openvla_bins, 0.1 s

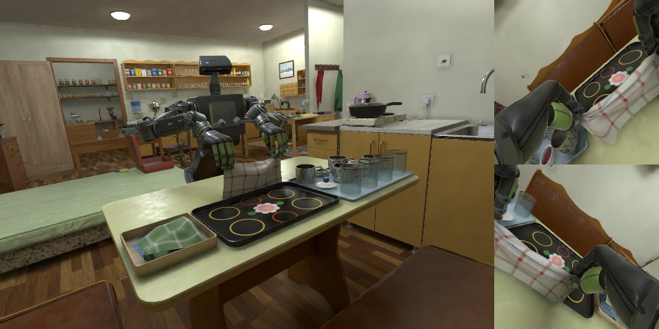R -59 3 868, 28 96 -3, 61 -21 -77, 0, tips 15 38 125, 20 51 126, 4 50 126, -12 47 122, -28 49 109. L 106 -36 976, 22 97 -7, -38 15 91, 0, tips 12 -37 124, 21 -47 124, 4 -50 125, -13 -47 122, -28 -49 109. Base. Camera 328, -7 -97 -23

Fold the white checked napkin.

128 128 128 128 128 128 0 128 128 128 128 128 128 128 128 128 128 128 128 128 128 128 128 128 128 128 128 128 0 128 128 128 128 128 128 128 128 128 128 128 128 128 128 128 128 128 128
